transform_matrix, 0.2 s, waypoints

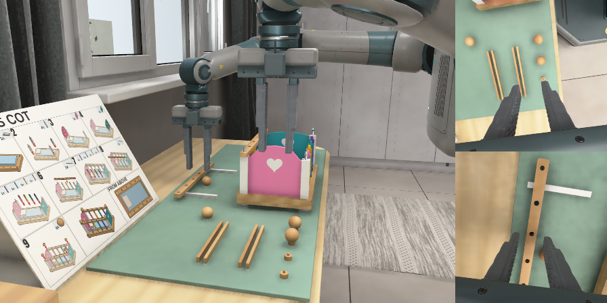R 706 -72 53, 0 0 -100, -100 -1 0, 40. L 441 276 206, 0 0 -100, -100 0 0, 35. Base. Camera 343 985 374, 25 -94 -24, -97 -25 0
right matrix: 0.006 -1.000 -0.002 0.706 -1.000 -0.006 -0.002 -0.072 0.002 0.002 -1.000 0.053; gripper: 0.040
left matrix: -0.001 -1.000 0.001 0.441 -1.000 0.001 -0.003 0.276 0.003 -0.001 -1.000 0.206; gripper: 0.035
base: 0.000 0.000 0.000

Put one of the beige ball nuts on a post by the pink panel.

right matrix: 0.007 -1.000 0.002 0.706 -1.000 -0.007 0.000 -0.072 0.000 -0.002 -1.000 0.026
left matrix: -0.001 -1.000 0.001 0.441 -1.000 0.001 -0.001 0.276 0.001 -0.001 -1.000 0.206
